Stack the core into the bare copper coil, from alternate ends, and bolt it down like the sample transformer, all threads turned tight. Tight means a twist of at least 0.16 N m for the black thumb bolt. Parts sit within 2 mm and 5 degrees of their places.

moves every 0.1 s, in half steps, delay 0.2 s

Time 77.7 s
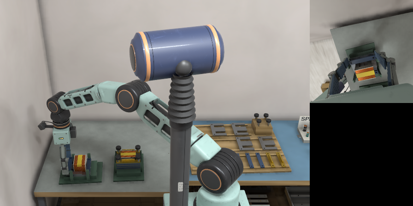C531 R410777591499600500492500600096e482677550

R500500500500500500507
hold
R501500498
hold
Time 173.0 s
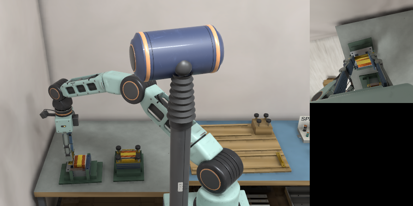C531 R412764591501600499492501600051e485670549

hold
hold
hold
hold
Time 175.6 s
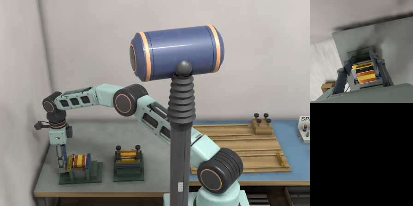C531 R407777591499600500492500600060e480679550

R510498502
hold
hold
hold
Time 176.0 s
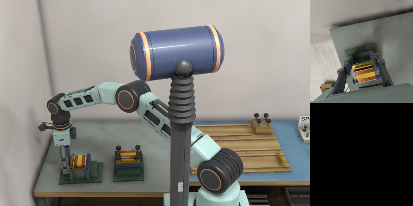C531 R410777591499600500492500600060e482676551

R498482499
R498460499
R502430501
R516414502
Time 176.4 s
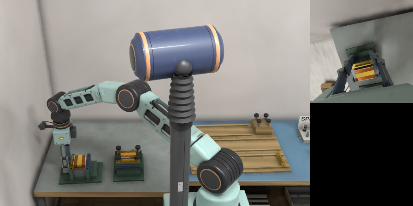C531 R410773591499600500492500600060e483675550

R560434505
R603466509
R626486511
R629496510e576426490
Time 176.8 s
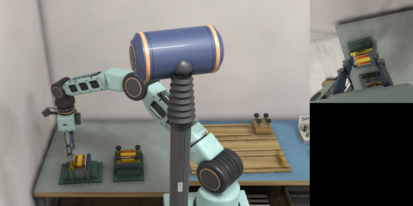C531 R422759592499600501492499600060e493659549

R629500510
R628500511499502497500
R630500512
R629500510
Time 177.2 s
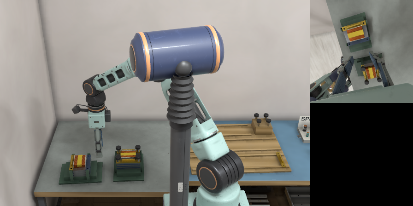C531 R451759594498600501492499600060e510644547

R629500510
R628500511
R628500511
R628500511
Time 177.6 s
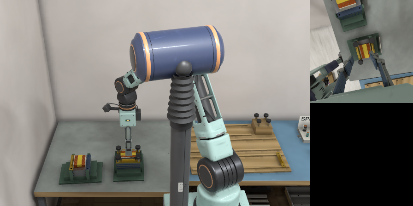C531 R479759596499600501492499600060e525636543

R628500511
R628500511499502497500
R628498511
R628498511
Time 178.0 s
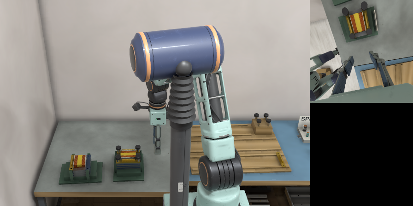C531 R508759599499600500493500600060e537631540

R628500511
R628500511
R626500511500502500500
R626500511
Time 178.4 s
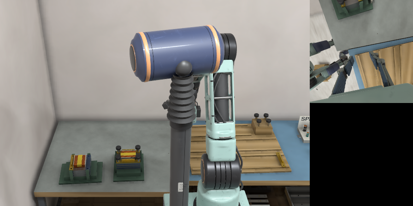C531 R536759601499600500493500600060e548630538

R628500511
R628500511
R628502511e535510515
R628500511
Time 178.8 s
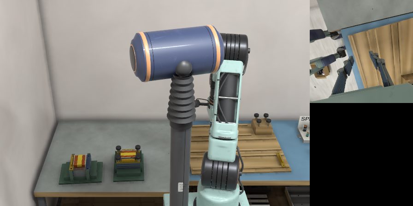C531 R565759603499600500494500600060e557631539

R625500513
R628500511
R628502511
R628502511501502498500
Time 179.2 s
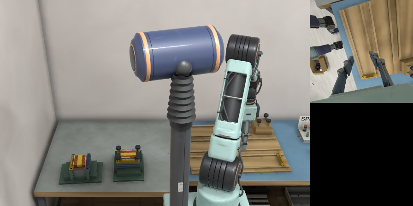C531 R593759605499600500494500600060e567634543

R626504511
R620512511
R593540509
R560566505
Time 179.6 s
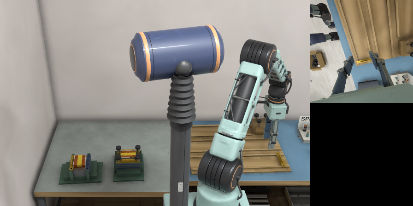C531 R621760607499600499495501600060e580642548

R526564503
R507546503
R499522502
hold
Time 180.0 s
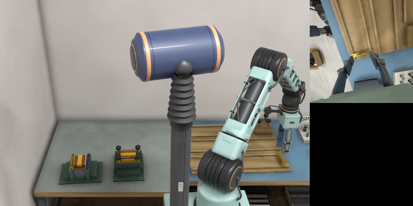C531 R630772608499600499495501600060e588650553

R498500499
hold
hold
R500508500
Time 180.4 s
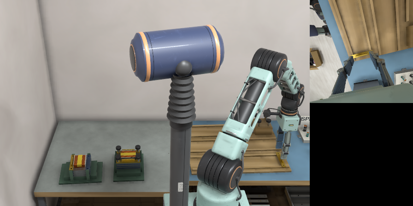C531 R629773608500600500495500600060e588650553

R500518500
R498524499
R498526499
R500522500
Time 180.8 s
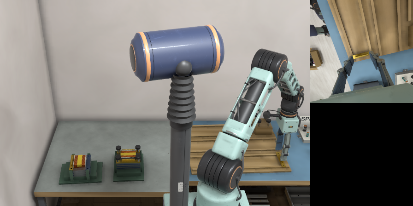C531 R629777608500600500495500600060e589651554

R500516500
R500510500
hold
hold
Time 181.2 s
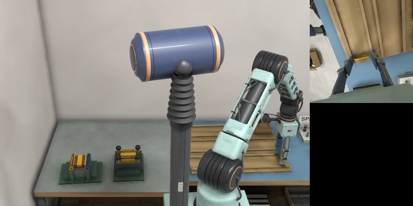C531 R629781608500600500495500600060e590653556

R500500500501500498482
hold
R500500500500500500500
hold
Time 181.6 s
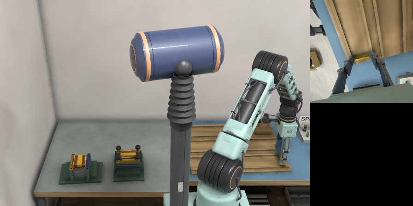C531 R629781608500600500495500600053e589653556

hold
hold
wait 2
R500482500
R498460499500502500500
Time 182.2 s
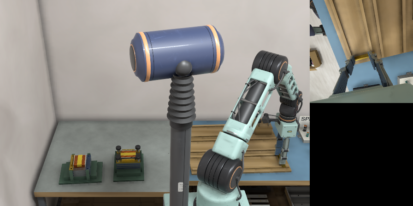C531 R629781608500600500495500600051e589653556

R485432499500506500500
R467416496500514500500
R436420495500530500500
R405440492497544501500
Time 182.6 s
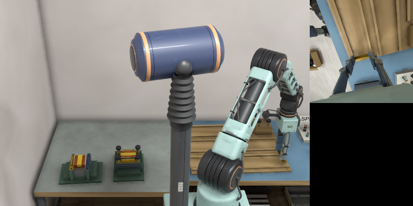C531 R627770608500600500499500600051e584645550

R384468491497552501500e419458483
R376488490498556499500
R374498489498556499500
R376500488499558502500
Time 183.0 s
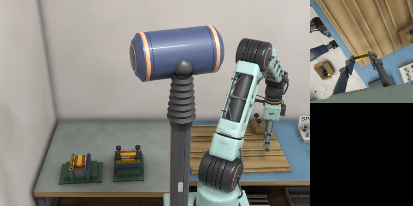C531 R605759606500600500533500595051e567636545

R376500490499558502500
R374500489497558501500
R372500489498558499500
R376500488500558500500
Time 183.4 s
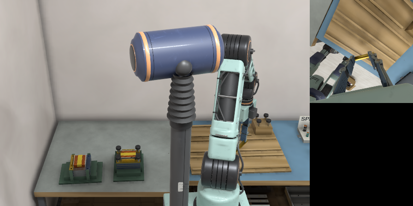C531 R577759604501600500570500572051e553631541

R376498488499558502500
R374500489499558502500
R374500489499558502500
R376500490500558500500
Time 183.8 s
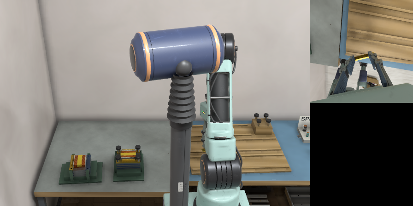C531 R549759602501600499594499535051e542630538

R373500491500560500500
R373500491501560503500
R374500489501558503500
R375500487499558502500
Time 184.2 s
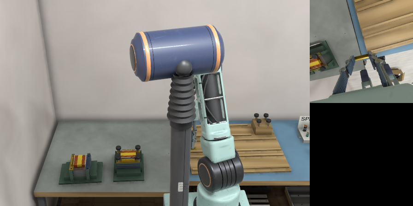C531 R521759600501600499600499491051e531631536

R374500489499558502500
R376500490500558500500
R376500490500558500500
R376500490501558503500
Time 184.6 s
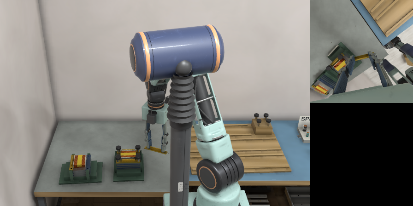C531 R493759597500600499586499449051e517634535

R373500491501558503500
R374500489502558501500
R374500489502558501500e425544485
R378502491501558503500
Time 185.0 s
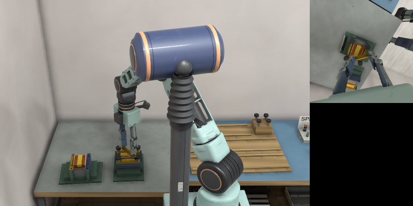C531 R465759595500600499556499417051e502642534

R388510490501552503500
R405520492501544503500
R437528496501528503500
R470528500501514503500
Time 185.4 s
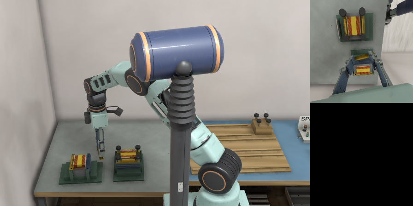C531 R439760593499600500518500402051e487653532

R491516501499506502500
hold
R502500501
hold
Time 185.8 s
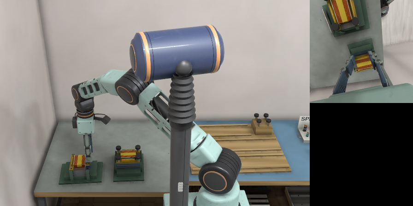C531 R433765593499600500508500400051e484657532

hold
hold
R503510499501500498500
R503522497
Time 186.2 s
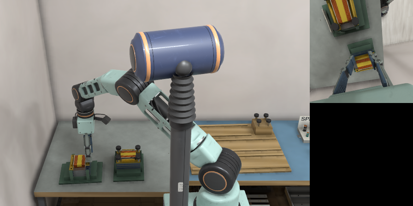C531 R433765593499600500508500400051e484657532

R501524498
R501518498
R500510500
R500506500500500500510
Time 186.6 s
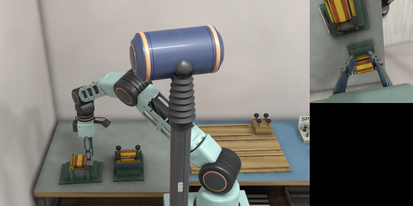C531 R433770592499600500508500400051e483658533

R500502500500500500509
hold
hold
hold
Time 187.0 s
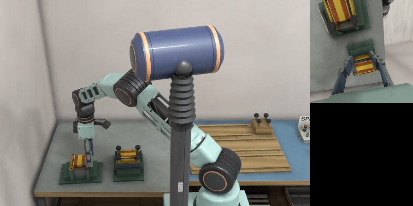C531 R433770592499600500508500400060e483659533

hold
R513500500
R525498503
R528498504
R525502503501500498500
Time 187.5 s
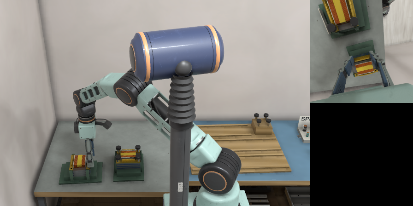C531 R436770593499600500508500400060e484657533

R513516500
R502528501
R494534500
R487530500
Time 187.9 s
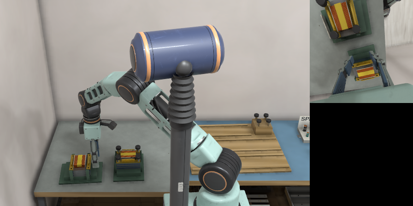C531 R439773593500600500508500400060e484657533

R485516499
R488506498
hold
hold
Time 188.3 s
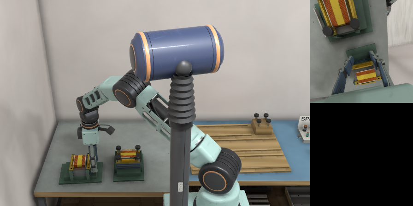C531 R436778593500600500508500400060e482661534

hold
R502480501
R507458503
R523434507500498500500
